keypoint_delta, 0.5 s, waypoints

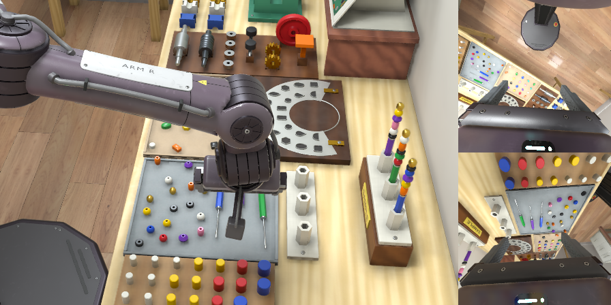R 30 751 704, -1 84 54, -100 -2 2, 110. L -277 509 1105, 0 100 0, -42 0 91, 110. Base. Camera 922, 1 69 72, 100 -2 0

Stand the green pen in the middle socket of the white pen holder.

R505499499501500499500505491 L500500500500501500500501500 B500500500
